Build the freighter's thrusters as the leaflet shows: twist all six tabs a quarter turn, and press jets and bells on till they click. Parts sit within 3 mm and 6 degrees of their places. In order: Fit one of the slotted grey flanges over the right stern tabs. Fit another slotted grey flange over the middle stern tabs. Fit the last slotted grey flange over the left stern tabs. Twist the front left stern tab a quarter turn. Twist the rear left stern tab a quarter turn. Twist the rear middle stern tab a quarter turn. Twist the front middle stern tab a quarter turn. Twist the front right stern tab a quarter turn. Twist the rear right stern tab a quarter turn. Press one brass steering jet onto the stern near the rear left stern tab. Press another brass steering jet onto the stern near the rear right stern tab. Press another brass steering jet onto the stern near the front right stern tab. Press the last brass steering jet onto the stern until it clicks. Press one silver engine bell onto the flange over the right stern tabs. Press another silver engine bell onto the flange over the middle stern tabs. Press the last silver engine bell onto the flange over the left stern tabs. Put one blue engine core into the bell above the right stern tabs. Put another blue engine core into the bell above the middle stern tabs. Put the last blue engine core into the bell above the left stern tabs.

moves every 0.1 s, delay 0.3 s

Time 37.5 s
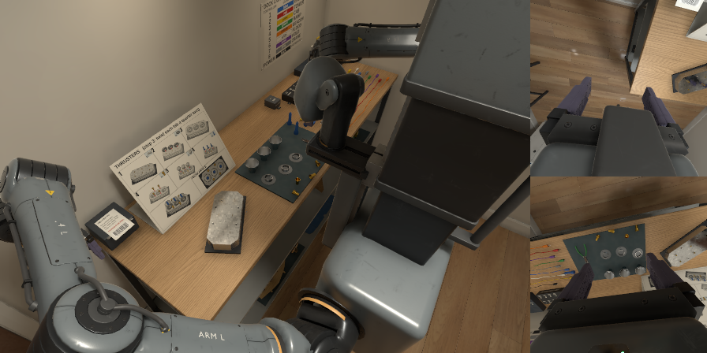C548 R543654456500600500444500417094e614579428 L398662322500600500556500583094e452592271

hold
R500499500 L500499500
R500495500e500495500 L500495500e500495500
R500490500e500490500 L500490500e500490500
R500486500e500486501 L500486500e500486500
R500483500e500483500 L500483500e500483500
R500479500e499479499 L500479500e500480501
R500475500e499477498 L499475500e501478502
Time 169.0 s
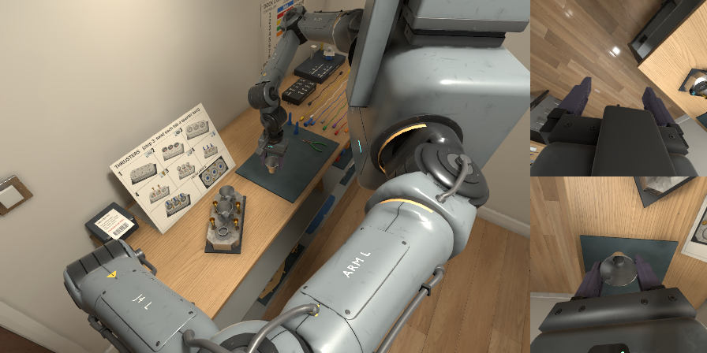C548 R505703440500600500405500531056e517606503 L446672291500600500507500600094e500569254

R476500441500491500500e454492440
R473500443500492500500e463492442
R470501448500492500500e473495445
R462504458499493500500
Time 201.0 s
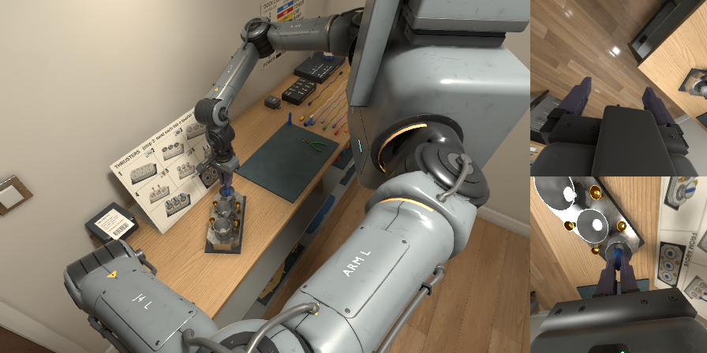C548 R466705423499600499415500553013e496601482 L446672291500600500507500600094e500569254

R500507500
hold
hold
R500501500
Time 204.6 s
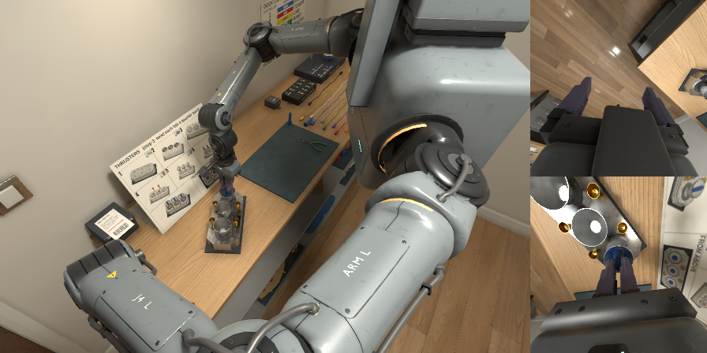C548 R467706423497600497415499553013e497602484 L446672291500600500507500600094e500569254

R500487500
R500492500
hold
hold
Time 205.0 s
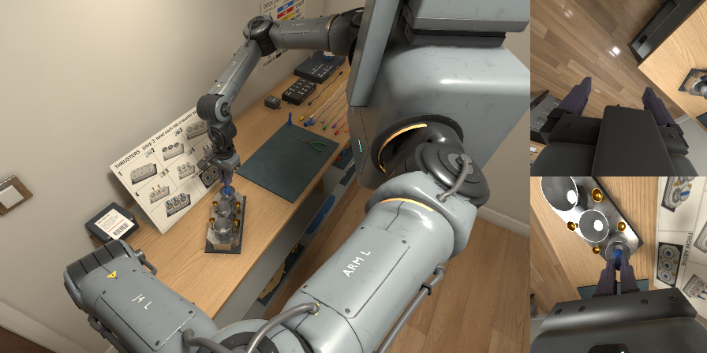C548 R466699423497600497415499553013e497599485 L446672291500600500507500600094e500569254

R500500500
hold
R500501500e499497500
R500505500499500501500
R500511500
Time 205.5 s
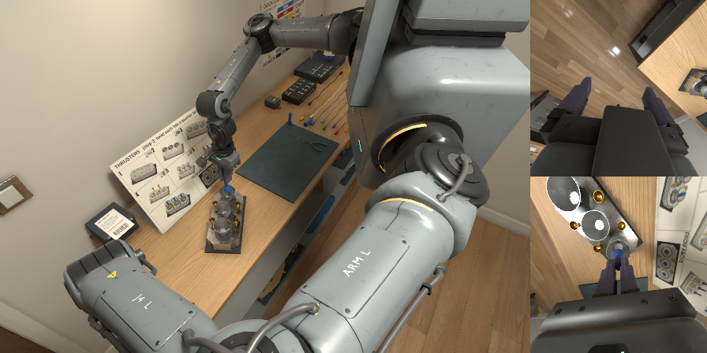C548 R466697423497600497415499553013e497598485 L446672291500600500507500600094e500569254

R500520501
R500524500499500501500
R500523500
R500518500
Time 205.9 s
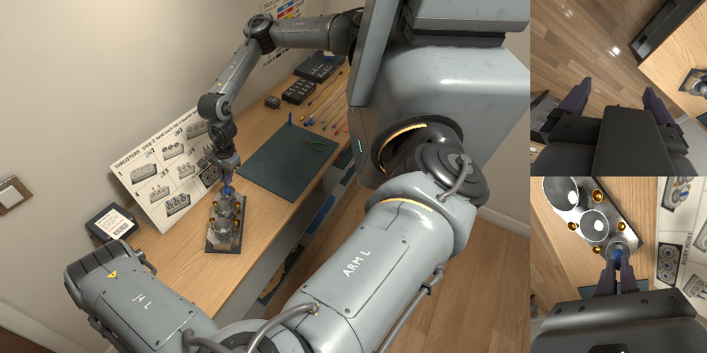C548 R466702424496600497415499553013e498600485 L446672291500600500507500600094e500569254

R500512499
R500507500
R500503500
hold
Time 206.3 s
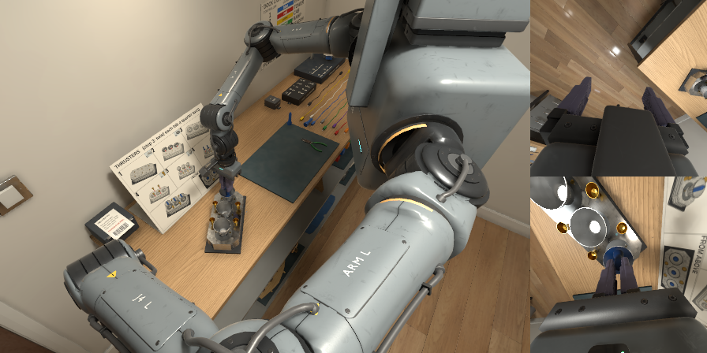C548 R466710424496600496415499553013e498604484 L446672291500600500507500600094e500569254

hold
R501503501501500500513
hold
R501503501500500500500
hold
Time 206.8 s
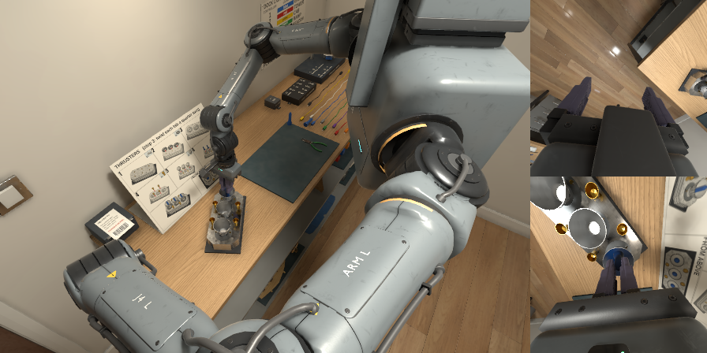C548 R466711423496600496415499553013e498605484 L446672291500600500507500600094e500569254

hold
hold
hold
hold
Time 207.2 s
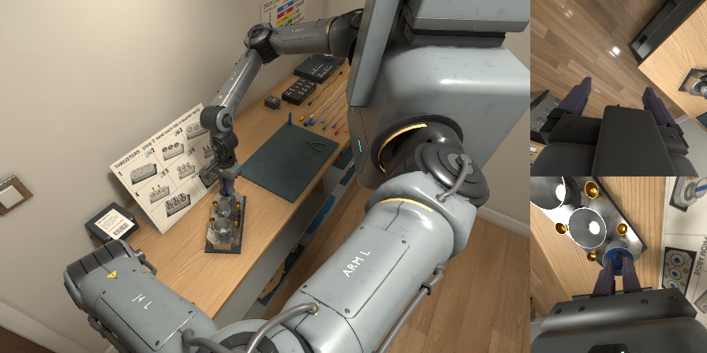C548 R466711424496600496415499553025e498605483 L446673291500600500507500600094e500569254

R500494501
R501488503500500500504
R506484513
R513484524
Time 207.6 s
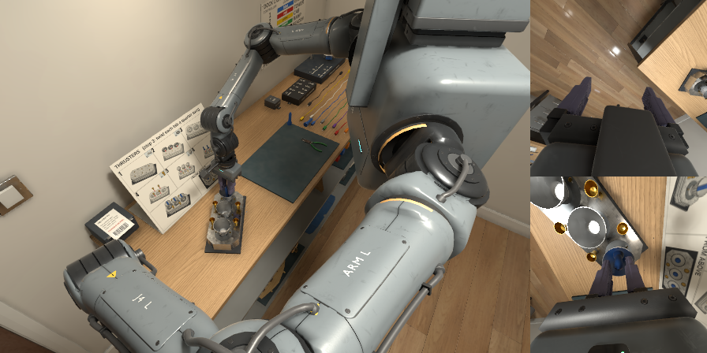C548 R467711424496600496415498553026e498605483 L446672291500600500507500600094e500569254

R520487539
R526492549501501499500
R528494555
R528495555
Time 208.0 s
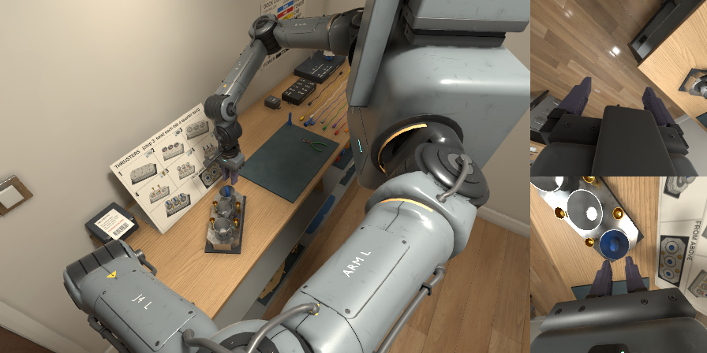C548 R472704434495600496415498553030e505600494 L446672291500600500507500600094e500569254

R529496556500500499500e548484535
R530497556e548483529
R529498555501501499500e550487525
R529500556e551490520
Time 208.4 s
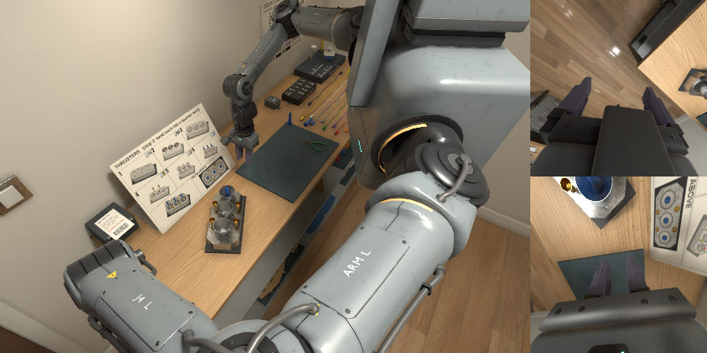C548 R484702459497600497416499554030e524594511 L446672291500600500507500600094e500569254

R529500556
R529500556
R530500556500501499500
R529501556501501499500
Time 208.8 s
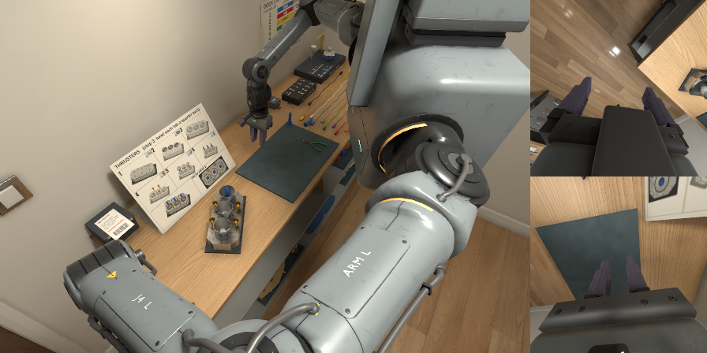C548 R495701480497600498416499554030e541590519 L446672291500600500507500600094e500569254

R528502556
R529504556
R529507555501501499500
R529510555
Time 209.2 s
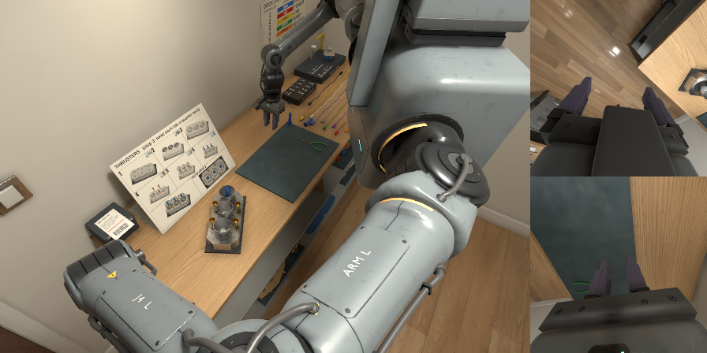C548 R507701505498600498416499555030e561585523 L446672291500600500507500600094e500569254

R529511555e511500498
R528511554e507502499
R523512546
R519514536501500499500
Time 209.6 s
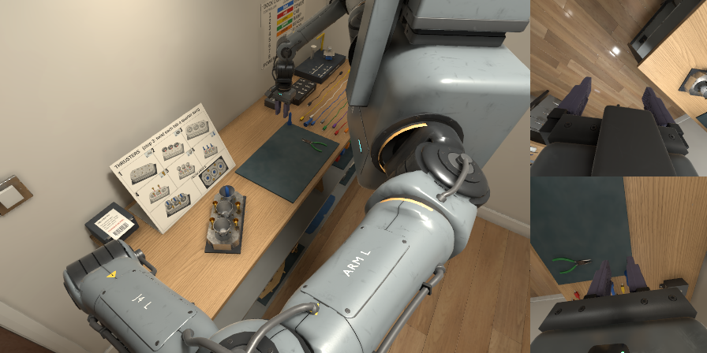C548 R522705533499600499417500556030e573582523 L446672291500600500507500600094e500569254

R511513522
R504510510
R502505503
hold
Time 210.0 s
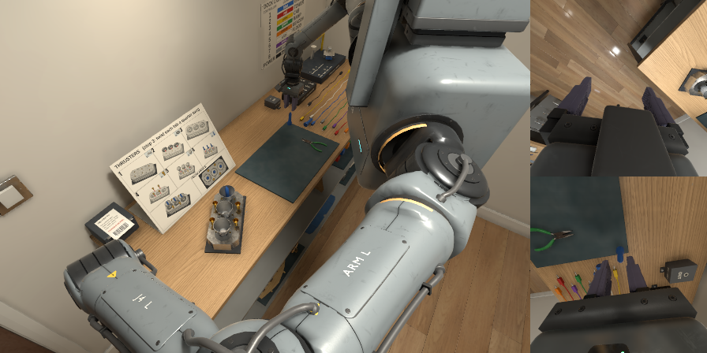C548 R529711549500600500417500556030e571584523 L446672291500600500507500600094e500569254

R500500500
hold
hold
hold
R500505499500501500500
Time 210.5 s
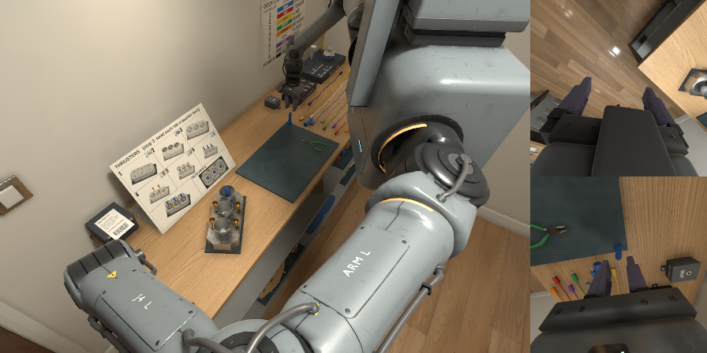C548 R530712550500600500417500556030e570584523 L446672291500600500507500600094e500569254

R500511499
R500516499
R500518500500500500491
R500515500
R500510500
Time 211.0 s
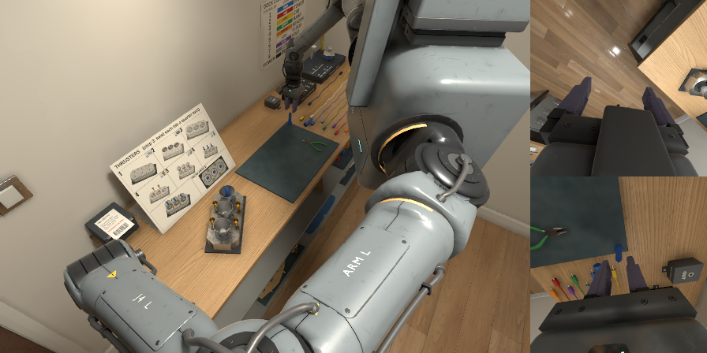C548 R530716549500600500417500556030e566586523 L446672291500600500507500600094e500569254

R500505500
hold
hold
R499500500500500500479
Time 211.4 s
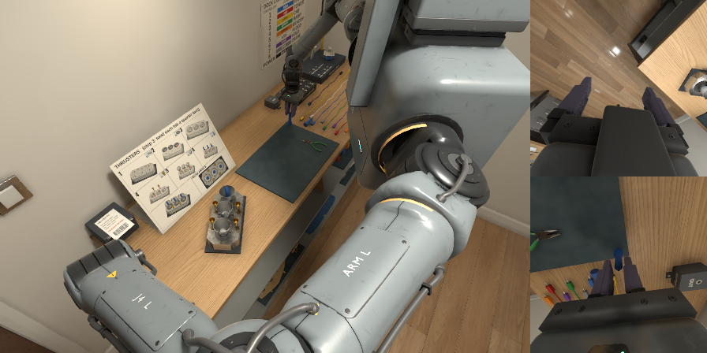C548 R530721549500600500417500556021e562589523 L446672291500600500507500600094e500569254

hold
hold
R500500500
hold
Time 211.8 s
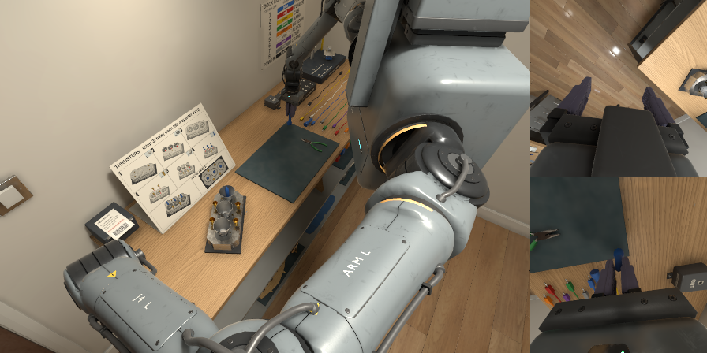C548 R530721549500600500417500556013e562589523 L446672291500600500507500600094e500569254

hold
R497494493
R493487484
R488478473
R483470463
R480464456
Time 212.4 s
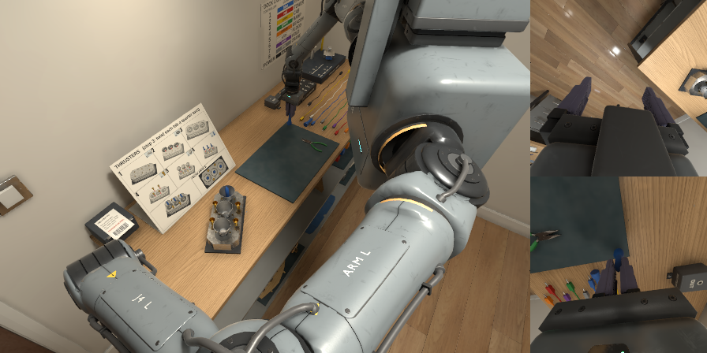C548 R529720547500600500417500556012e565587523 L446672291500600500507500600094e500569254

R478462453500499500500
R478462453
R478462453
R478466452
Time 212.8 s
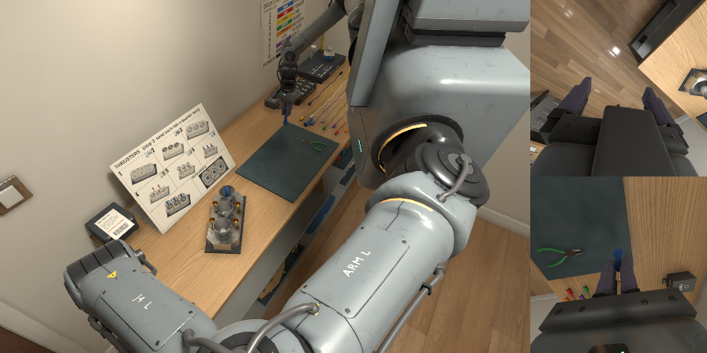C548 R521706530500600500417499556012e573582523 L446672291500600500507500600094e500569254

R477471450
R476481446499499499500
R474491444
R473497442
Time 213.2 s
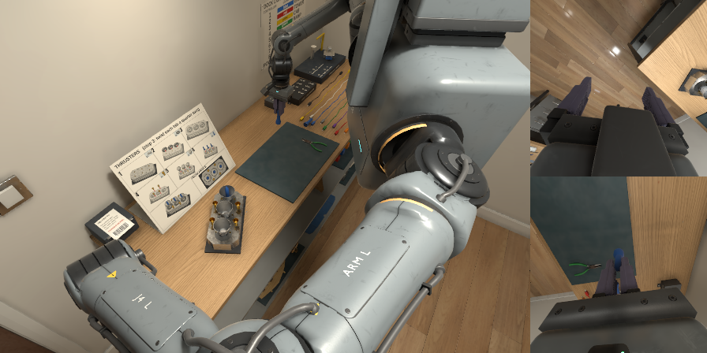C548 R512690509499600501417499556012e572581523 L446672291500600500507500600094e500569254

R473499441
R473500441500499500500e442510490
R473500441e437508483
R473500442
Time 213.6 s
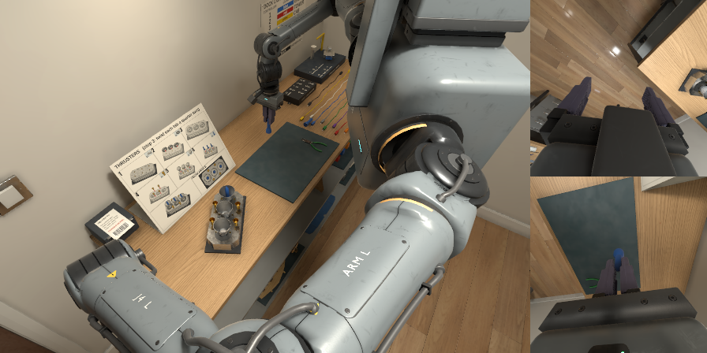C548 R501686485500600500416500555012e552586522 L446672291500600500507500600094e500569254

R474501442
R473503441499499500500
R473505441e442502460
R474508442e445500454
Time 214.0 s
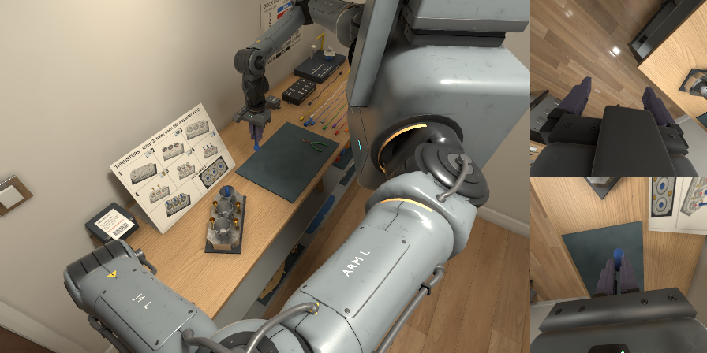C548 R491686462500600500416500554012e531589516 L446673291500600500507500600094e500569254

R473509443
R475510442500499500500e457505447
R474510444e462500446
R476511451e472504451
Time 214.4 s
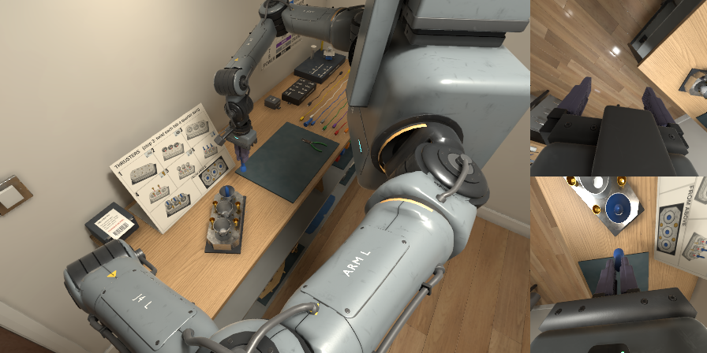C548 R479688436500600500416500554012e506592498 L446672291500600500507500600094e500569254

R483513461e482509460
R490512476
R495510490
hold
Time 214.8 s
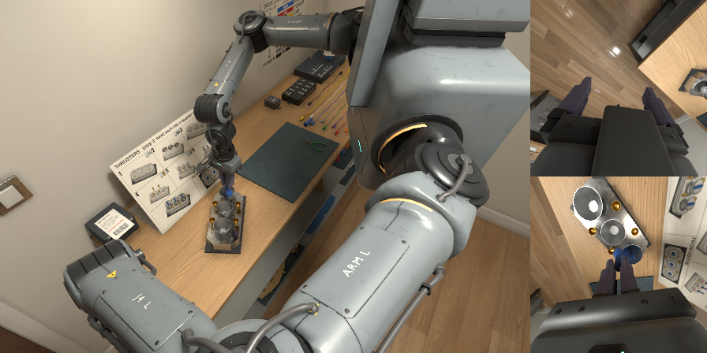C548 R469693412501600500415500553012e490594474 L446672291500600500507500600094e500569254

R500502500
R500500500
hold
R500500500
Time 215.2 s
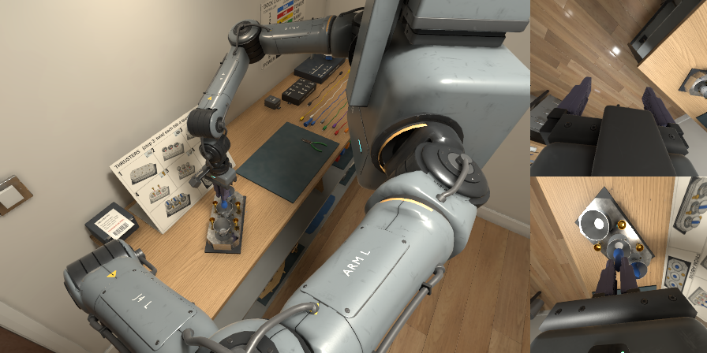C548 R466697405500600500415500553012e488597467 L446672291500600500507500600094e500569254

R500505500
R500510500500500501500
R500516500499500501500
R500521501
R500521500
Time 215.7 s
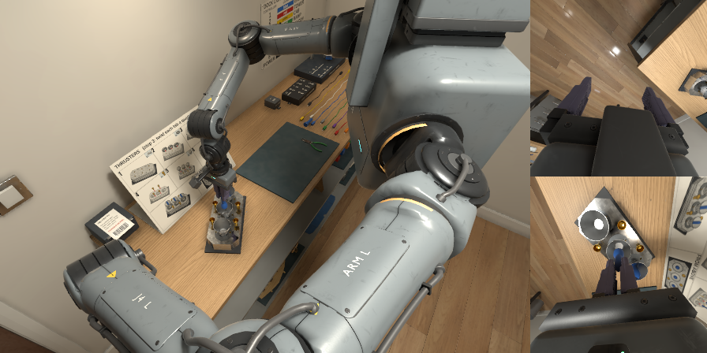C548 R466699405500600500415500553012e488597467 L446672291500600500507500600094e500569254

R500517500
R500513500
R500509500
R500506500
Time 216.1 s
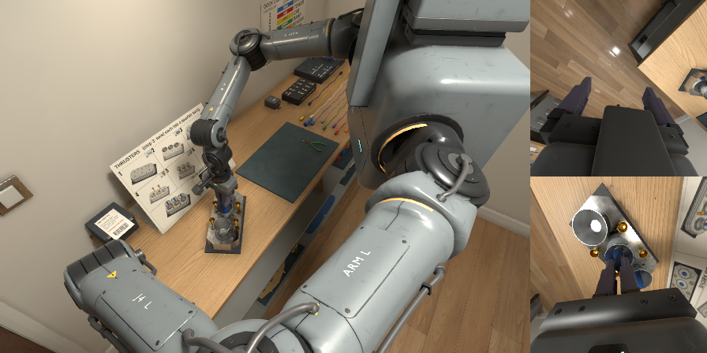C548 R466708405499600499415500553012e489603466 L446672291500600500507500600094e500569254

R500504500
hold
hold
R500501500500500500513
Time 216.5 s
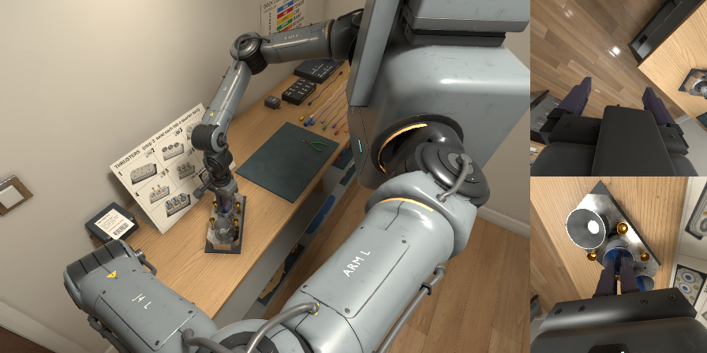C548 R466711405499600499415500553012e489604465 L446672291500600500507500600094e500569254

hold
hold
hold
hold
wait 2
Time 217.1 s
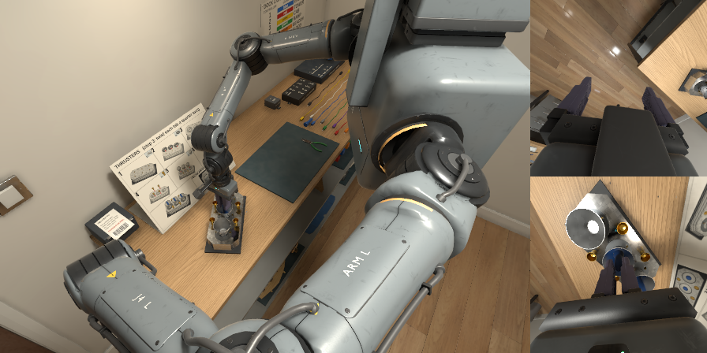C548 R466711405500600499415500553026e489605465 L446672291500600500507500600094e500569254

hold
R500494500
R502488503500502500507
R507485512500507500500
R513484522500514500500
R520488534500522500500
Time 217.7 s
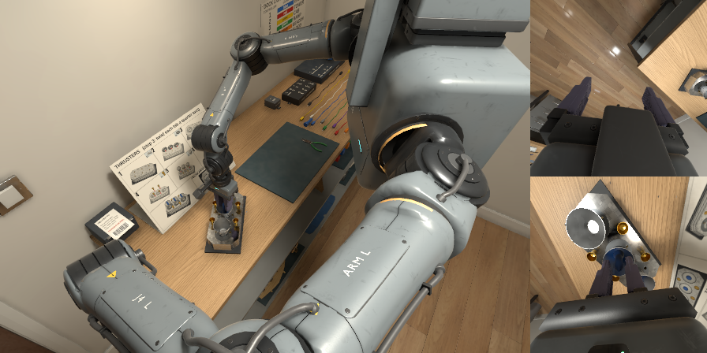C548 R466710405499600499415500553025e489603466 L446672291500600500507500600094e500569254

R525493543500528500500
R529496548500531499500
R529496548500531499500
R529496547500531499500e537493544
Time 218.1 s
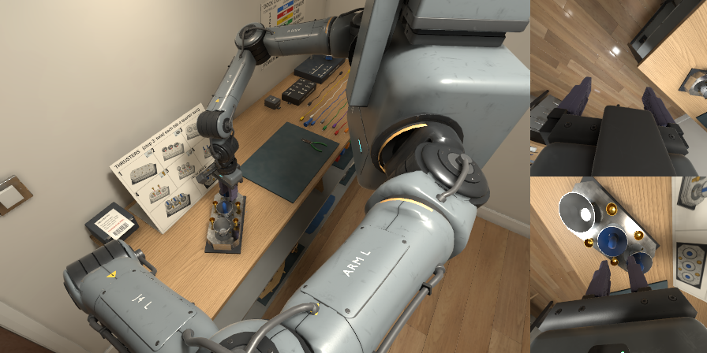C548 R471704414499600499428500569032e493601477 L446672291500600500507500600094e500569254

R530496547500531500500e540491541
R529497548500532500500e544491538
R530498548500532499500
R529499548500531499500
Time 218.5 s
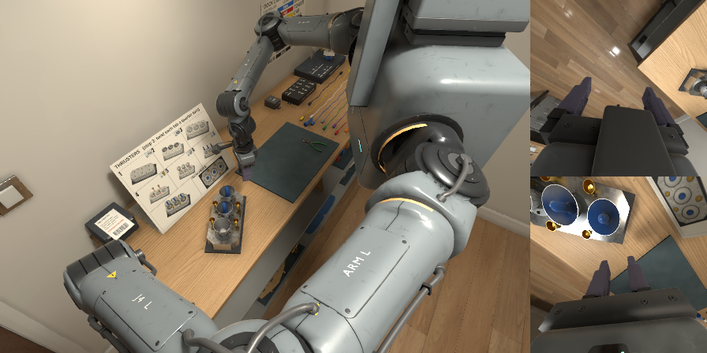C548 R484702436499600499467500595032e508600497 L446672291500600500507500600094e500569254

R529500548500531500500
R529501548500531500500
R529500548500531499500
R529500547500531499500
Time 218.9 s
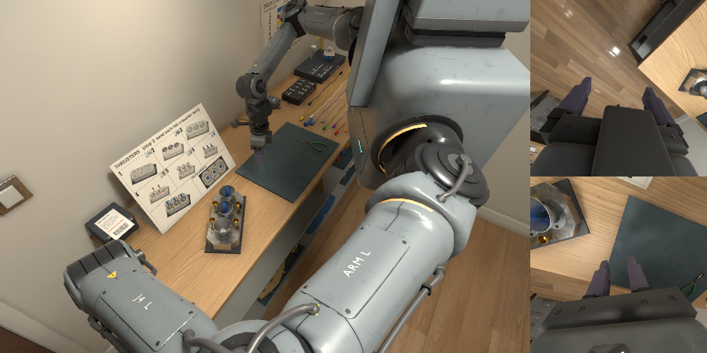C548 R498701460499600500521501598032e535595516 L446672291500600500507500600094e500569254

R529500548500531500500
R529500548500531500500
R529501548500531500500
R528504547500531500500
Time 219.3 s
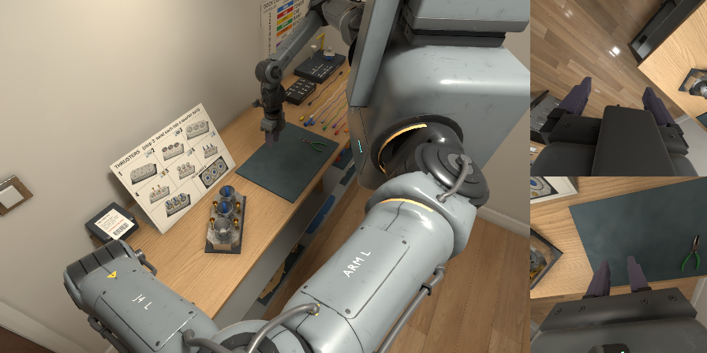C548 R509701478500600500560500580032e552590522 L446672291500600500507500600094e500569254

R529508548500531500500
R529514548500531500500
R529519548501531500500e516497498 Le500499500
R529523548501532500500
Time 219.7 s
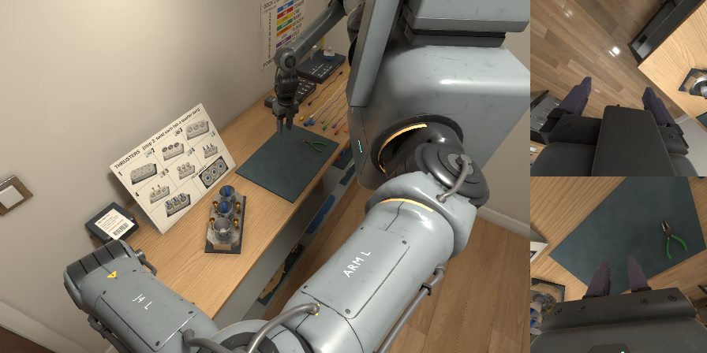C548 R523702502500600500592500538032e574581523 L446672291500600500507500600094e500569254

R529524548500532500500
R529524548500531500500
R528524546500530500500
R525524540500526500500
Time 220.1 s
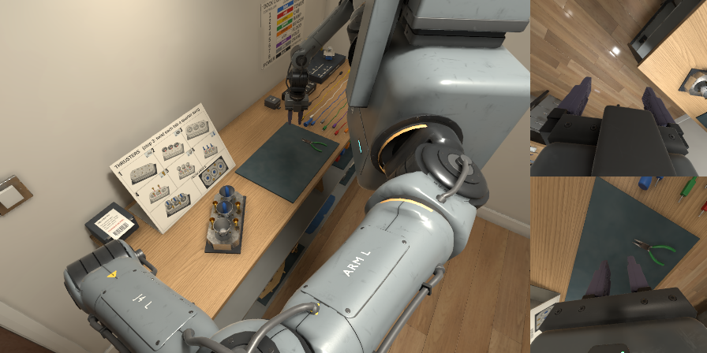C548 R535711523500600500600500491032e578580523 L446672291500600500507500600094e500569254

R519523533501521500500
R511518520501513500500
R505512508500506500500
R502506502
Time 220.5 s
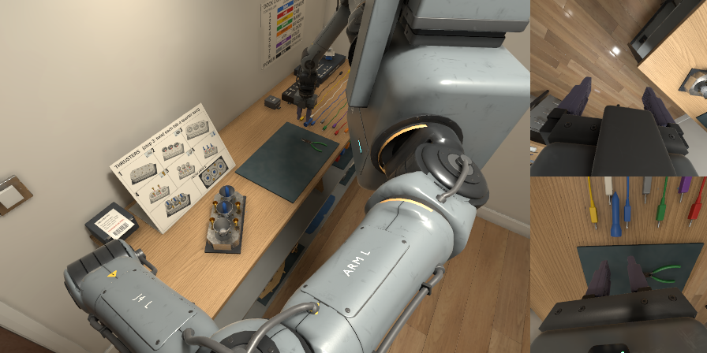C548 R546721541500600499589500454032e574583523 L446672291500600500507500600094e500569254

hold
hold
hold
R500505500501500500500
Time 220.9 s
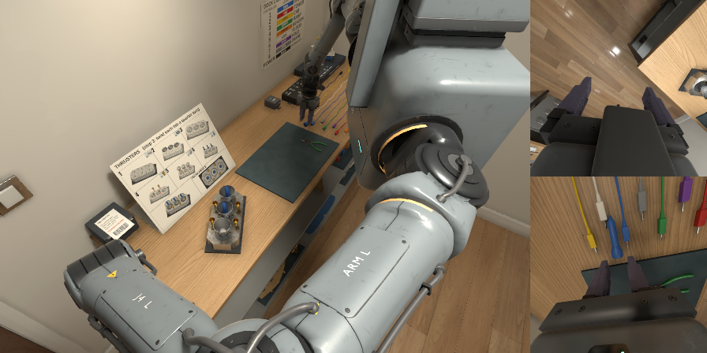C548 R549726546500600499582500443032e569587523 L446672291500600500507500600094e500569254

R499511500
R499516500
R500518500500500500496
R500515500
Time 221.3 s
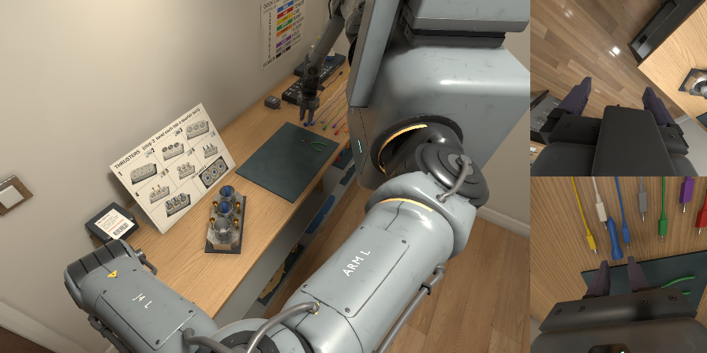C548 R549729546500600500582500443032e567589523 L446672291500600500507500600094e500569254

R500510500e497509498
hold
hold
R498500500
